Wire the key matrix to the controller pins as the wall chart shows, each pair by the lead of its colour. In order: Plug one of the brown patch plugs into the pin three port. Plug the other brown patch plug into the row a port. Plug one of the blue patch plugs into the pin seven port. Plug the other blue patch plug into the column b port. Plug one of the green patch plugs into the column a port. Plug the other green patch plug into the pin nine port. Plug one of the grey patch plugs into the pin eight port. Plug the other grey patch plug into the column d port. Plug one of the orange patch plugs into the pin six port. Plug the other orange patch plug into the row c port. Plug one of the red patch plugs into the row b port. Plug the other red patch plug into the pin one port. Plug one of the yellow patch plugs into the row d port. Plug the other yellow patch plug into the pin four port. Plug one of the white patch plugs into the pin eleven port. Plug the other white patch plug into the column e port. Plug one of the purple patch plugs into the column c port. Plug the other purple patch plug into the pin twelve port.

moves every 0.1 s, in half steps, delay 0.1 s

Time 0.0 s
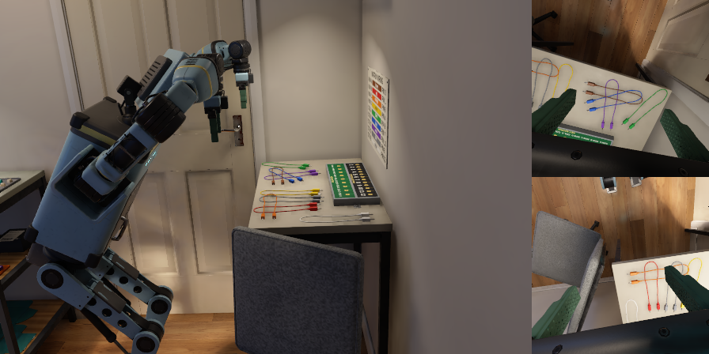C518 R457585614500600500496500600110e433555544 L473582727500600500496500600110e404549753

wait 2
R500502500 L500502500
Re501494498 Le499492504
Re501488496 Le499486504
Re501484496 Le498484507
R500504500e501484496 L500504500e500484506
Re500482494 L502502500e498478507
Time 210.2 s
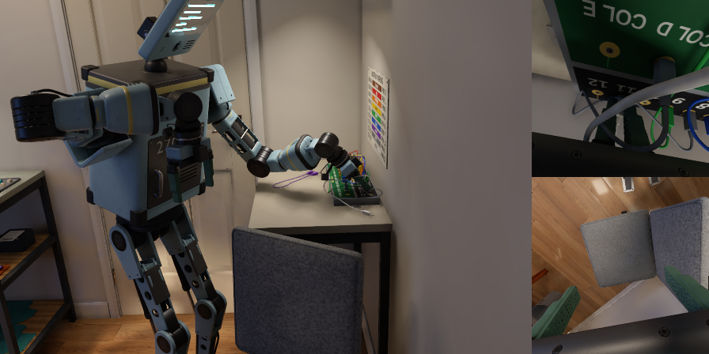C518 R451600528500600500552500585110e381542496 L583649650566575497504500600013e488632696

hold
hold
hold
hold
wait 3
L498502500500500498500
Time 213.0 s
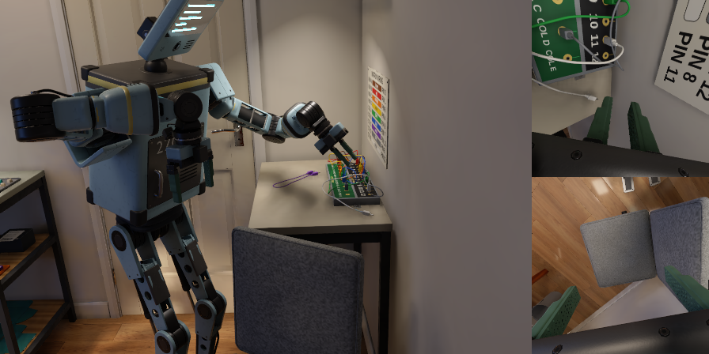C518 R451600528500600500552500586110e381542496 L567621639562573472569432475022e504606721

L493510481538564478500
L495514479537564476500
L495520479537564474500
L497524480536562472500
L497528480536562470500
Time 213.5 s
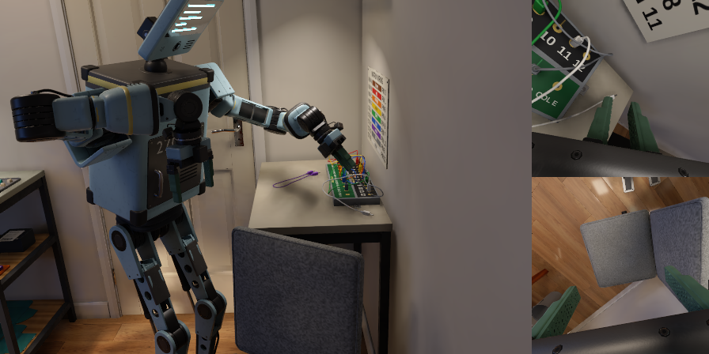C518 R451600528500600500552500586110e381542496 L565625633558572461521441422022e505599725

L498532478535562468500
L498536478535562466500
L500542477535560466500
L504548476532558465500
L506552474529554468500
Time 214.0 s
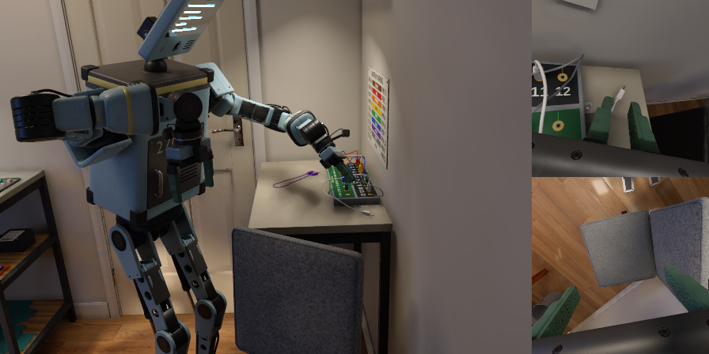C518 R451600528500600500552500586110e381542496 L565635627554569452457474413022e506597725

L509550477526546471500
L512544481517532479500
L512536483509518487500
L508520490505508495500
hold
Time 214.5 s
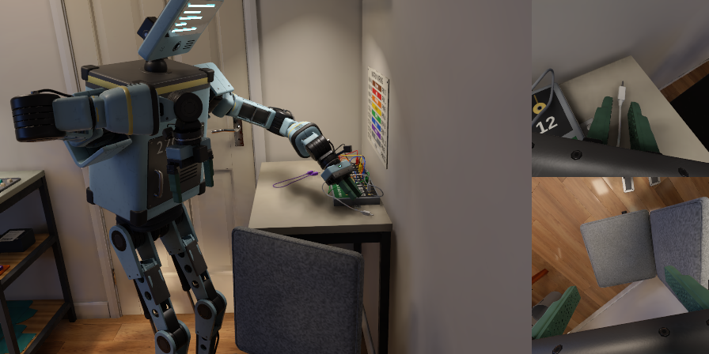C518 R451600528500600500552500586110e381542496 L568647621552567447429500430022e508599721

hold
hold
L509508487
L518518473
L521526468
L522530472
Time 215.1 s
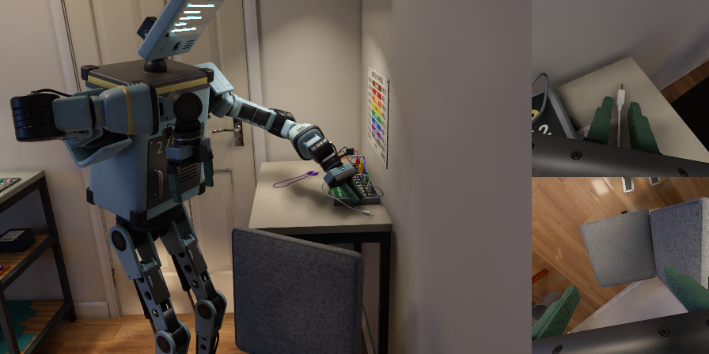C518 R451600528500600500552500585110e381542496 L570649618552567447429500430022e509601717

L516530482
L508528490
L503524497
L500516498
L500508500
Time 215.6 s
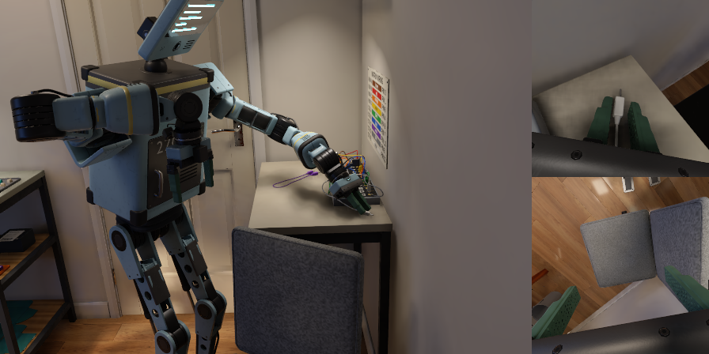C518 R451600528500600500552500586110e381542496 L573657613552567447429500430022e510605710

L500504500
hold
hold
L500506500500500500478
hold
hold
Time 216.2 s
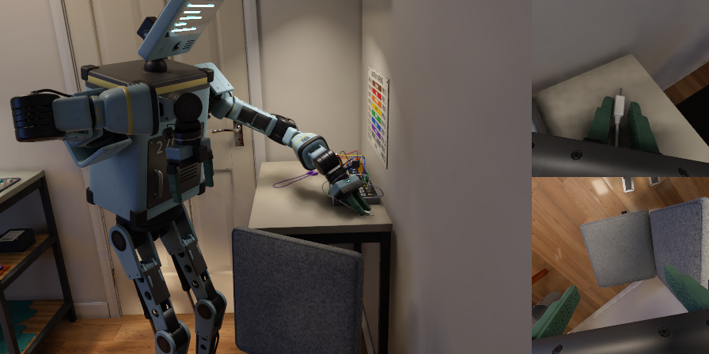C518 R451600528500600500552500586110e381542496 L573657613552567447429500430018e509606710

hold
hold
hold
L503484505
L502458510
